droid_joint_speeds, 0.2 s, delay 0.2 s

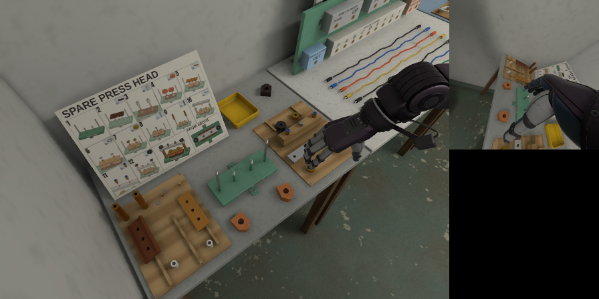R joints 47 75 -49 120 82 -57 -3, 429 -234 248, 1 0 -100, 73 68 1, 81, tips 13 -10 103, 18 89 104, 3 90 105, -11 90 102, -24 88 86. Torso joints 761. Base. Camera 411 137 741, 37 -44 -81, -81 -58 -6

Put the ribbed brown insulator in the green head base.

[0.00, 0.01, 0.00, 0.03, -0.01, 0.00, 0.03, 0.00, 0.000, 0.000, 0.000, 0.000, 0.000, 0.000, 0.000, 0.000, 0.000, 0.000, 0.000, 0.000, 0.000, 0.000, 0.000, 0.000, 0.262, 0.032, 0.31]
